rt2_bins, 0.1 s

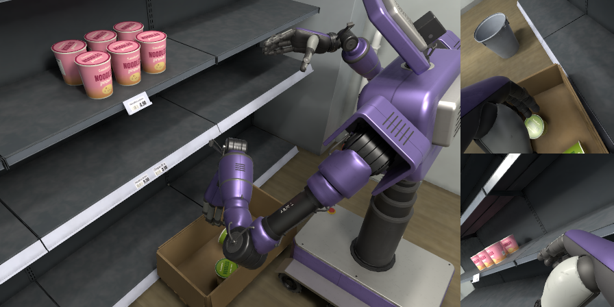R 661 -102 1031, 3 95 -30, 97 5 26, 168, tips 26 -18 216, 37 182 218, 7 183 219, -22 184 213, -49 181 180. L 653 345 442, 11 -35 -93, 10 -93 36, 132, tips 27 -3 218, 37 -161 220, 7 -161 219, -22 -162 213, -47 -158 190. Camera -129 1288 1735, 48 -61 -63, -78 -63 3

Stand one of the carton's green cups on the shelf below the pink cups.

0 128 128 128 128 128 128 0 128 128 128 128 128 128 128 128 128 128 128 128 128 128 128 123 120 108 130 131 124 54 128 128 128 128 128 128 128 128 128 128 128 128 128 128 128
